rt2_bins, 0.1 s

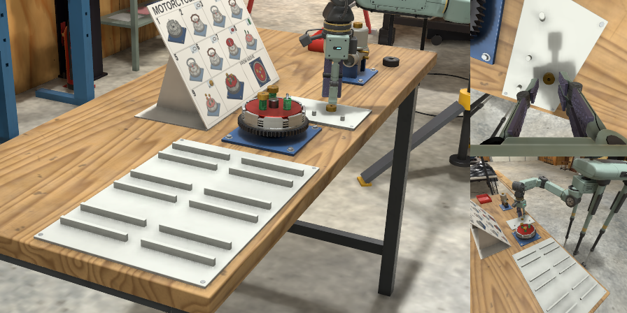R 693 10 44, 0 0 -100, 72 -70 0, 36. Base. Camera -447 1326 626, 69 -61 -40, -66 -75 2

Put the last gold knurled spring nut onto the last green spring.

0 129 129 122 128 128 130 178 128 128 128
